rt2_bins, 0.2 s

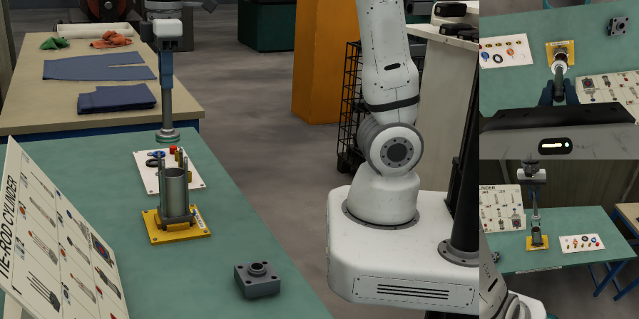R 507 68 318, 1 1 -100, -43 90 1, 20. Base. Camera 229 1040 573, 12 -91 -39, -99 -14 1

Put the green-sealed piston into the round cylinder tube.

0 123 131 120 128 128 128 233 128 128 128
